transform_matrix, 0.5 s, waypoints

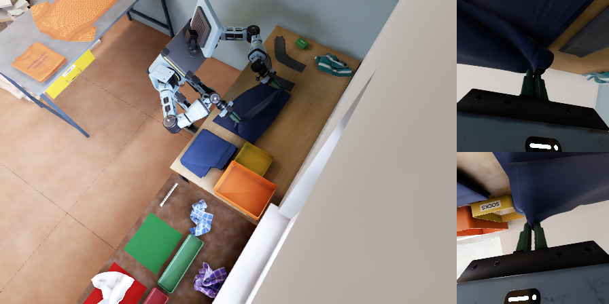R 643 -230 143, 84 -1 -54, 2 100 1, 8. L 735 165 98, 85 1 -53, 0 100 1, 3. Base. Camera 1104 -1000 1725, -23 32 -92, 85 53 -3
right matrix: -0.541 0.015 0.841 0.643 0.013 1.000 -0.010 -0.230 -0.841 0.006 -0.541 0.143; gripper: 0.008
left matrix: -0.534 -0.002 0.845 0.735 0.006 1.000 0.007 0.165 -0.845 0.009 -0.534 0.098; gripper: 0.003
base: 0.000 0.000 0.000

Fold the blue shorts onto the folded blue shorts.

right matrix: -0.544 0.017 0.839 0.579 0.013 1.000 -0.011 -0.229 -0.839 0.005 -0.544 0.095; gripper: 0.004
left matrix: -0.536 -0.002 0.844 0.698 0.007 1.000 0.007 0.165 -0.844 0.010 -0.536 0.076; gripper: 0.006
